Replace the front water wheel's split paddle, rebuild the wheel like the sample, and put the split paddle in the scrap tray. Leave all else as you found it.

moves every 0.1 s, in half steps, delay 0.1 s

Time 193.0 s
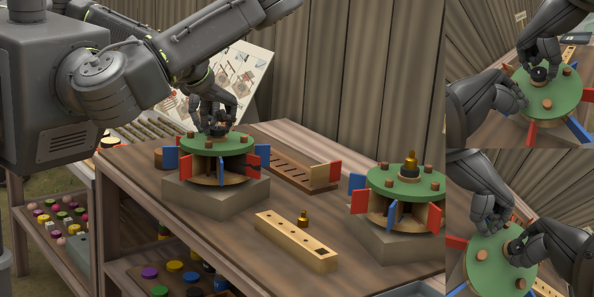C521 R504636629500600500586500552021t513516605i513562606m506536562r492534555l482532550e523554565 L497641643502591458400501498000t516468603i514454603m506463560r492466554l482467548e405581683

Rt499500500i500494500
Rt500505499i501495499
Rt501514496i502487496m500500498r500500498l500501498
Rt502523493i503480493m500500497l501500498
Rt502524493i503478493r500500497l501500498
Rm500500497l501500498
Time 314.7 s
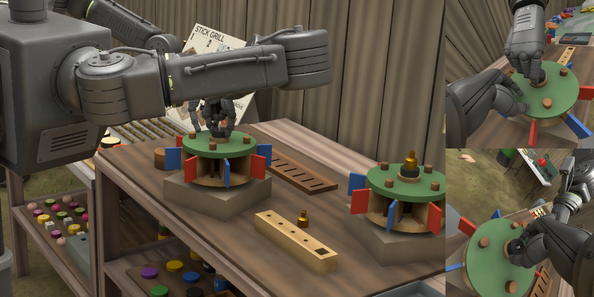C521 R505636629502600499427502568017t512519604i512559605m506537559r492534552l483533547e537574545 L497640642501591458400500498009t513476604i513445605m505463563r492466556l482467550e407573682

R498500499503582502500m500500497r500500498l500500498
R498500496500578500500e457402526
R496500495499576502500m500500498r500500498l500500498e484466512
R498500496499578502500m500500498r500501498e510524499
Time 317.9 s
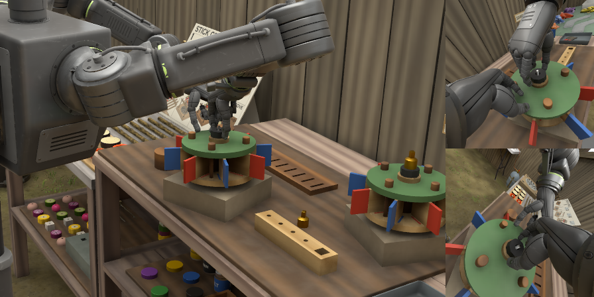C521 R505636629501600500450501587028t513512604i513567606m505536562r491534554l481533548e535565543 L497640642501591458400500498009t513476604i513445605m505463563r492466556l482467550e407573682

R498500496500366500500l500500501
R496498500501360503500l500500501e484560588 Li499498500
R496498500501390503500l500500501
R496498500501436503500 Lt500499500
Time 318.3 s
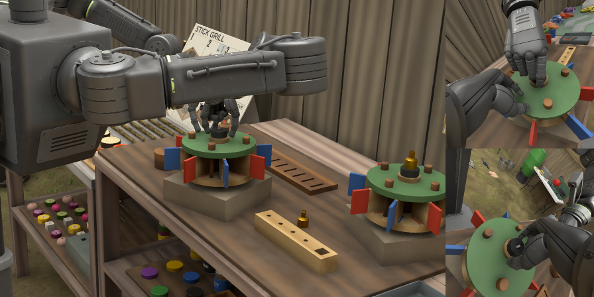C521 R505636629501600500404501528028t513512604i513567606m505537562r491534555l482533549e536580551 L497640642501591458400500498009t512476604i513446605m505463563r492466556l482467550e407573682

Li499498501
Rl501500501
hold
hold
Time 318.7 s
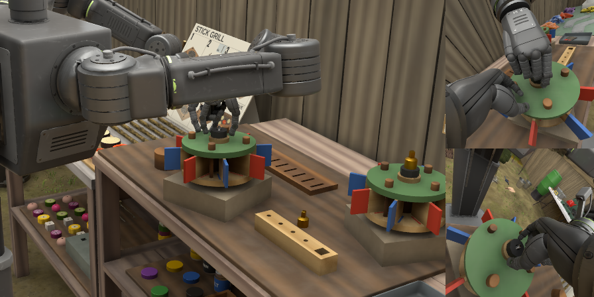C521 R505636629500600500401499510028t513512604i513567606m505537562r491534555l482533550e535582557 L497640642501591458400500498008t513475604i512446606m505463563r492466556l482467550e407573682

R501500498 Lt500501500
hold
R502500497
R502500497
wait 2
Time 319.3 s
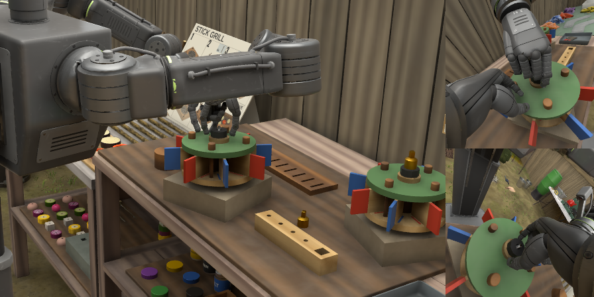C521 R505636629500600500401500510028t513512604i513567606m505537562r492534555l482533550e535582557 L497640642501591458400500498009t512476604i513446606m505463563r492466556l482467550e407573682

R499498497500492500500t500501500i500499500 Li499498500
R499498497500486500500t500505500i500495500
R498498499500486500500
R500500500t500505500i500494500 Li500498500
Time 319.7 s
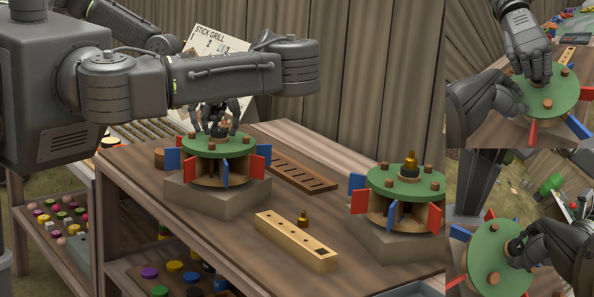C521 R505636629500600500400500505024t513514605i513564606m505537562r492534555l482533550e534582557 L497640642501591458400500498009t512476604i513446605m505463563r492466556l482467550e407573682

Rt500504500i500499500
R499500497501508498500t500504500
R499500497501548498500t500499500i500498500e512486463
R499500497501596498500t500506499i501489498m500500499r500500499l500500499
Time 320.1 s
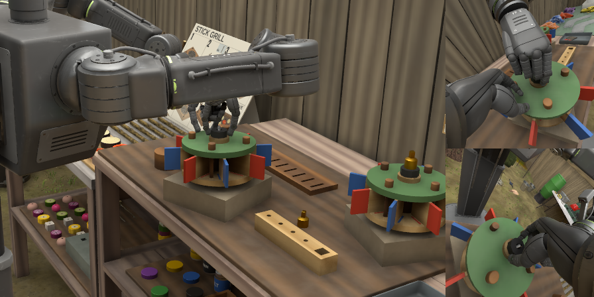C521 R505636629500600500400500506020t513518605i513564606m505537562r492534555l482533550e534582558 L497640642501591458400500498009t513476604i513445605m505463563r492466556l482467550e407573682

R500500496500630500500t501515496i502482495m500500497r500500497l500500498e520456412 Lt500499500
R500498496502640501500t502521494i503478493
R499498497503624502500i502480494m500500497l500500498e497416445
R498496499503606502500m500500497r500500498l501500498
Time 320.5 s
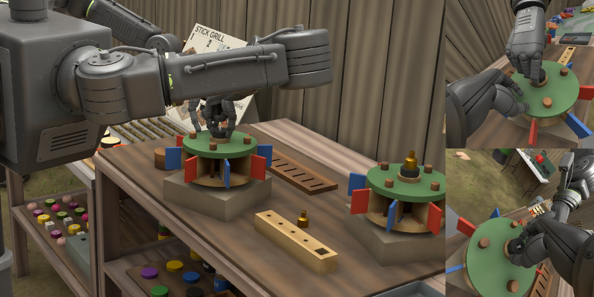C521 R506637629502600499430502571016t512519604i514559605m505537560r492534553l482533548e537575546 L497640642501591458400500498009t513475604i513444605m505463563r492466556l482467550e407573682

R498496499503590502500i501480494r500500498 Li499500500
R497498498502584501500t504520494m500500497r500500498l501500498e471422514
R495498497501584503500e493482505 Lt500501501
R497498498502588501500i503479494m500500498r500500498l500500498e513536498 Li500501500
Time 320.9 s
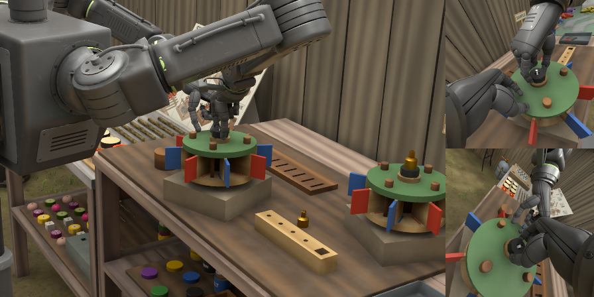C521 R505637629501600499477501597016t512520604i512560605m505537556r492534551l483533546e533559544 L497640642501591458400500498009t513475604i512445605m505463563r492466556l482467550e407573682

R501498498502596501500t503519495m500500498r500500498
R504498500503614499500
R502498501503630499500e483508578
R499498502503642499500m500501498r500501499l500501499e451462613 Lt499500500
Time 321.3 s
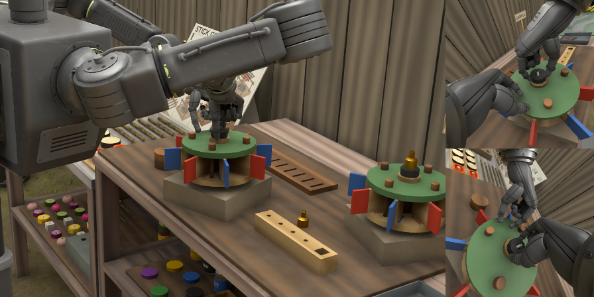C521 R505637628500600499536501593016t513519604i513560605m505537554r492533549l482533544e534564546 L497640642501591458400500498009t513476605i513446605m505463563r492466556l482467550e407573682

R497496501501632498500e426428621
R498496499501590498500
Re463468544
Rt503521494r500501499l500501499 Lt499500499
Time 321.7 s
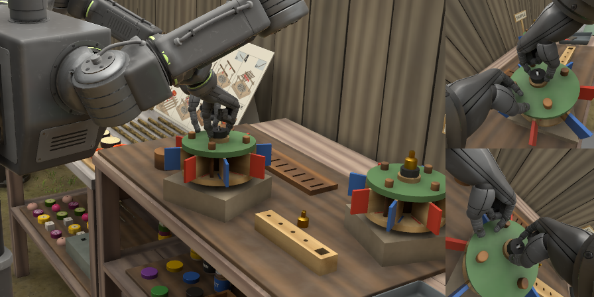C521 R505637629500600500587500550017t512519604i513559605m505538552r492534548l482534543e526556563 L497640642501591458400500498009t513476605i513445605m505463563r492466556l482467550e407573682

R502498497
hold
hold
Rr499501499
R499496497
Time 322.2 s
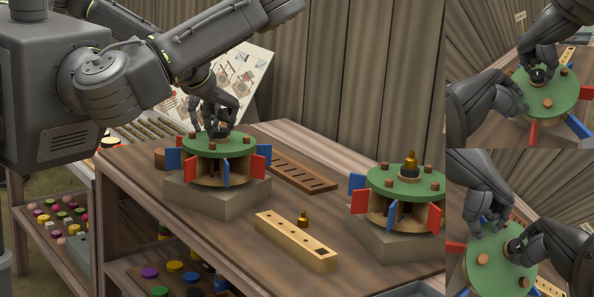C521 R505637629500600500588500548017t512519604i513559605m505538552r491536547l482535543e524555565 L497640642501591458400500498009t512476604i513445605m505463563r492466556l482467550e407573682

Lt500500501
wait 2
R499496497 Lt501500500
hold
Rt504519495i502482495
R499494497t502509498i501492498e494492503
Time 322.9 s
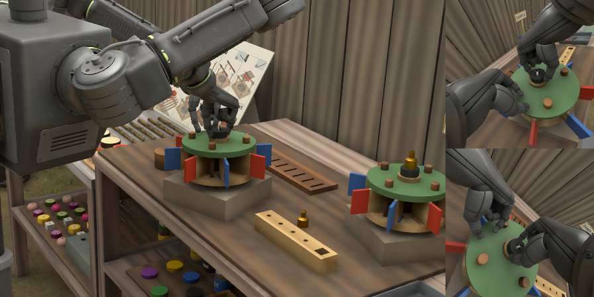C521 R505637629500600500588500548017t512519604i513559605m505538552r491536547l482535543e524555565 L497640642501591458400500498008t513475605i513446605m505463563r492466556l482467550e407573682

Rt500499500i500501500e491486504
hold
R498494499t500498500i500501500 Lt500501500
R499498497500468500500t500498500i500502500
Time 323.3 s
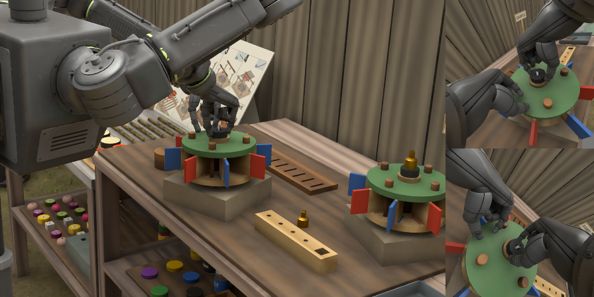C521 R505636629500600500588500548020t512517605i513561606m505538552r491536547l482535543e523553565 L497640642501591458400500498009t513476605i513446605m505463563r492466556l482467550e407573682

R501500498500420500500t500497500i500504500e527500442
R500500496500382500500t500495500i500506500m500499504r500499503l500499503
R499500495500364500500t500496500i499504500m500498506e553530396
R500498496500372500500m500499506r500498506l501498505
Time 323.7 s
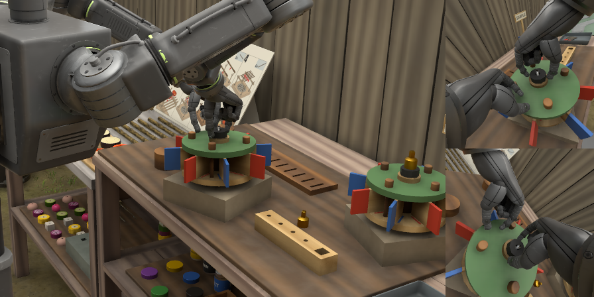C521 R505636629500600499557501582026t512513605i513566606m505537554r491535548l482535544e526553557 L497640642501591458400500498009t513476605i513446605m505463563r492466556l482467550e407573682

R499500497502390501500m500500505r500499503l500499502
R501498498502406501500m500500504l501498503 Lt499499500i499499501
R500498500502414501500m500500503r500500502e502498485
R501496503503418499500r500499502l501499502e522542478
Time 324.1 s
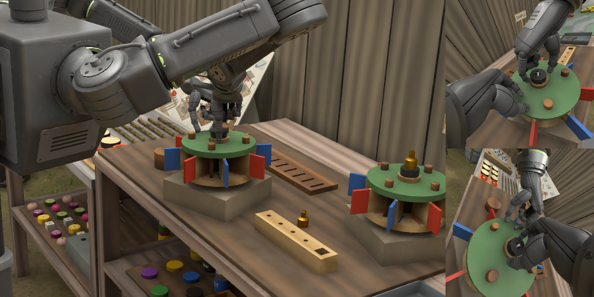C521 R505637628500600499495501600028t512511605i513567606m505536561r491534552l482533548e531555546 L497640642501591458400500498009t513476605i513447605m505463563r492466556l482467550e407573682

R501498503504418500500r500500502
R498500499502416501500r500500502 Lt501500500
R499500497499402502500l500501501
R498500496500382500500e513596533
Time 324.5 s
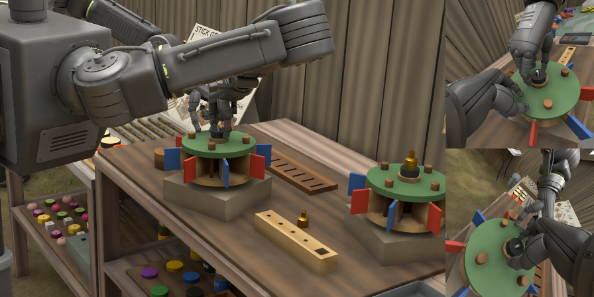C521 R505636629501600500449501586028t512511605i513567606m505536562r491533555l482532549e535565543 L497640642501591458400500498008t512476605i513447606m505463563r492466556l482467550e407573682

R497500498502366501500 Li500497500
R497500498501360503500e483556590
R496498500501394503500
R496498500501440503500 Li499497500
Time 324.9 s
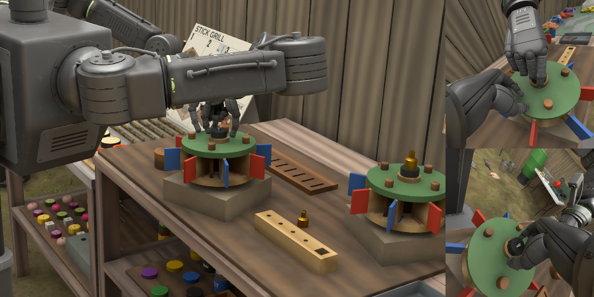C521 R505636629500600500402500519028t512511605i513567606m505536562r491534555l482533550e535581555 L497640642501591458400500498008t513475605i513446605m505463563r492466556l482467550e407573682

hold
Lt499501500
hold
hold
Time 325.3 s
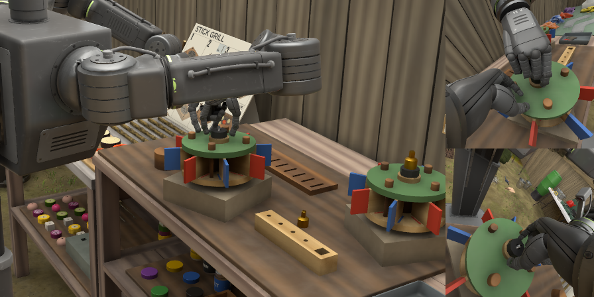C521 R505636629499600501400499510028t512511605i513567606m505536562r491534555l482533550e535581557 L497640642501591458400500498008t513475604i513446605m505463563r492466556l482467550e407573682

hold
hold
R499500497
Li499497501
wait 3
R500498500501492498500t500505500i500495500
R500498500501486498500
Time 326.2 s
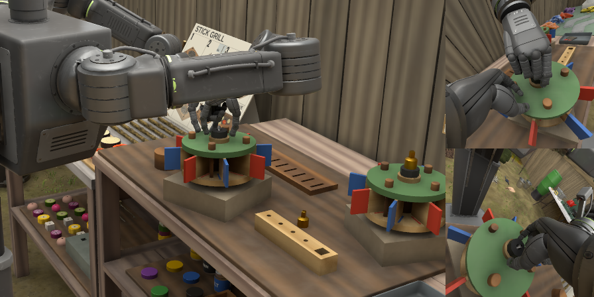C521 R505637629500600500401500510028t512511605i513567606m505536562r491534555l482533550e535581557 L497640642501591458400500498009t512476604i512445605m505463563r492466556l482467550e407573682

R500498500500486500500t500505500i500494500
R499500497t500505500i500494500
Rt500504500i500496500 Li500498500
R499500497500508500500t500500499
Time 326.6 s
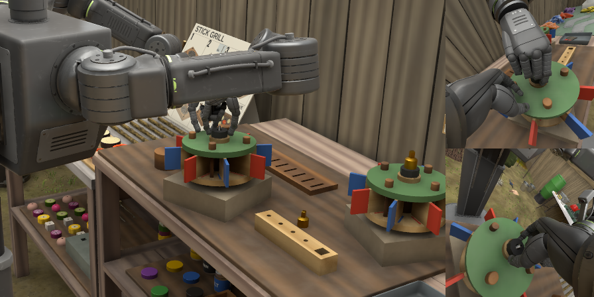C521 R505636629500600500400500503020t513516605i512562606m505536562r491534555l482533550e534582558 L497640642501591458400500498009t512476604i512445606m505463563r492466556l482467550e407573682

R501500498499550497500t500508499i501490498r500500499l500500499 Li500499500
R501502498499596497500t501516496i502482495m500500498r500500498l500500498e520476429
R502500497501632498500t502522495i503478493m500500497r500500497l501500498
R500500496502640501500l501501498e510430418
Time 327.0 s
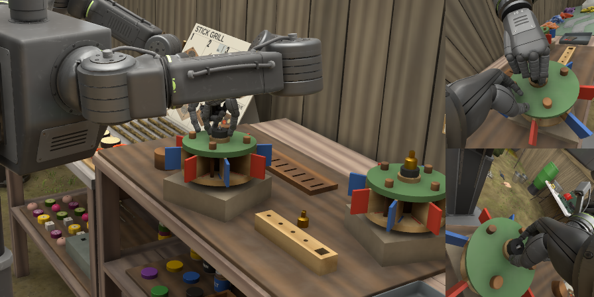C521 R505637629501600500404501527017t512518604i513560605m505536561r491534555l482533549e536580553 L497640642501591458400500498009t513476604i513445605m505463563r492466556l482467550e407573682

R499498497504624505500t503521494i503478493m500500497r500500498l501501498
R497498498502600504500r500500498e479398484
R497498501503582502500t504521494m500500497r500500498l500500498 Li500500501
R498498499500576500500e452384532 Li499501500
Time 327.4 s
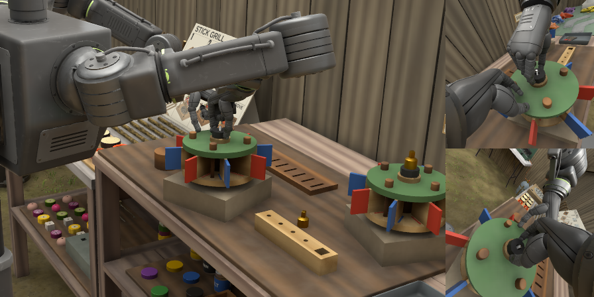C521 R505637629500600500448500585016t511519604i512559605m505536558r492534552l482534547e536567543 L497640642501591458400500498009t513476604i513445605m505463563r492466556l482467550e407573682

R498500496500574500500m500500497r500500498l500500498e470436520
R496500495499576502500e501504503
R499498497502578501500
R503498499504586500500m500501499r500501498l500501498
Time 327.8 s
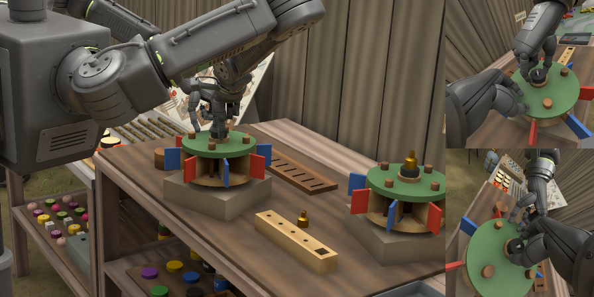C521 R505637629500600499489501599016t512519604i512559605m505536555r492533550l482534545e531554546 L497640642501591458400500498009t512476604i513446605m505463563r492466556l482467550e407573682

R502498501503608499500
R499498502503630499500e483514578 Lt500499500
R499498502501644498500e456484609
R497498501501632498500e431454615
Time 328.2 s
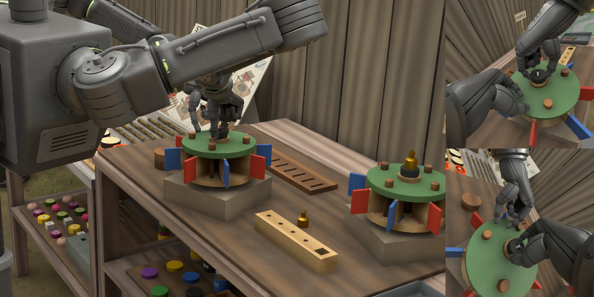C521 R505637629499600499548501588017t512519604i512559605m505537554r492534548l482535543e532560551 L497640642501591458400500498009t512476604i513446605m505463563r492466556l482467550e407573682

R498498499501590498500m500501499r500501499e440456583 Li499499501
hold
hold
Li500498500
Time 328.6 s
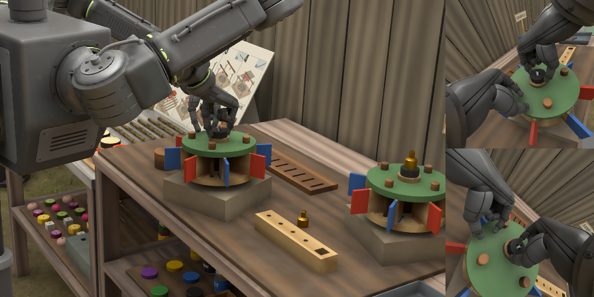C521 R505637629500600501589500545017t512519604i512559605m505538553r492535547l482535543e523554566 L497640642501591458400500498008t513475604i513446606m505463563r492466556l482467550e407573682

hold
hold
Rt502514497i503486497r500501500e494494503
R501496498t500503499i500497499r500501500
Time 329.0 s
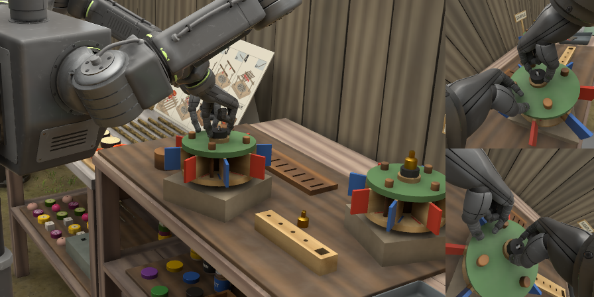C521 R505637629500600500589500545017t512519604i512559605m505538553r492535547l482535543e523554566 L497640642501591458400500498008t513475604i513446606m505463563r492466556l482467550e407573682

Rt500499500i500501500r500499500 Lt500501500
R501496498500494500500t500499500i499501500r500499500e498492496 Li499498500
R501498498500454500500t500499500i500502500e513492469
R499498497500408500500t500498500i500502500
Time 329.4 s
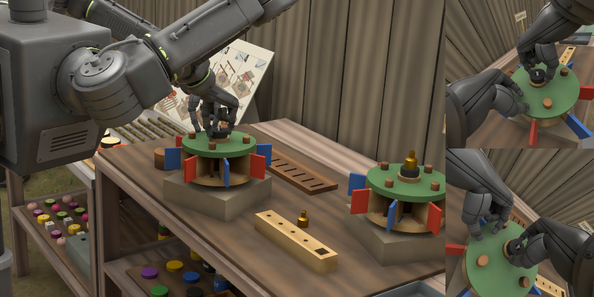C521 R505637629500600500588500547021t512516605i512561606m505538553r492535547l482535543e522552566 L497640642501591458400500498009t513476604i513446605m505463563r492466556l482467550e407573682

R498500496500372500500t500494500i500506500m500499502r500500501l500500501e558526399
R499500495500360500500t500494500m500500505r500499503l500499504e562542393
R500500496500370500500t501497500i501503500m500500505r500499506e550546409
R502500497502386501500i501501500m500500505
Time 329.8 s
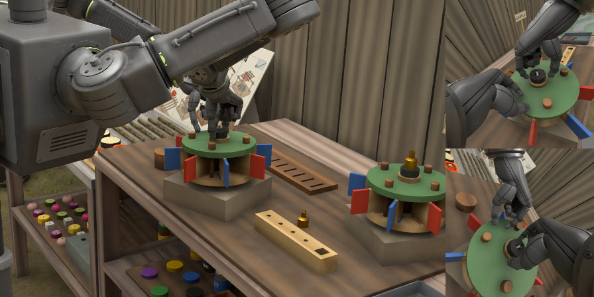C521 R505637629500600499536501593029t512511605i512566606m505538556r492534549l482534545e529555553 L497640642501591458400500498009t512476604i513446605m505463563r492466556l482467550e407573682

R501500498502398501500t500501500m500499504l501498503
R500498500503408502500t500501500m500499504r500500502l501499503e507510483 Lt500499500
R500496504504414500500r500500502
R499498502503418502500
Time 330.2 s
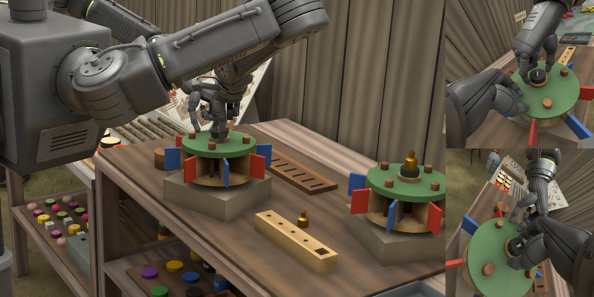C521 R505637629501600499476501597028t513511605i513567606m505537561r492534554l482532549e532556545 L497640642501591458400500498009t513476604i513445605m505463563r492466556l482467550e407573682

R501500498502406501500m500500501r500500501l500500501
R499500497500386500500
R499500497500368500500e504590553 Li500498500
R497498498501358503500
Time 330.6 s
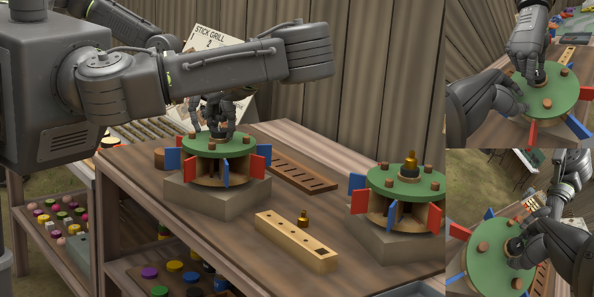C521 R506637629501600499427502568028t513512605i513567606m505537562r492534555l482532550e537573544 L497640642501591458400500498009t513476604i513446605m505463563r492466556l482467550e407573682

R496498500501380503500e480540583
R496498500501426503500
R497500498500468500500
hold
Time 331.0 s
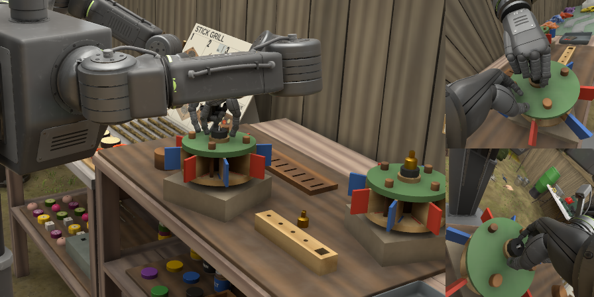C521 R505637629500600500401500512028t513512605i513567606m505537562r492534555l482532550e535582556 L497640642501591458400500498009t513476604i513445605m505463563r492466556l482467550e407573682

Li499499501
hold
hold
hold
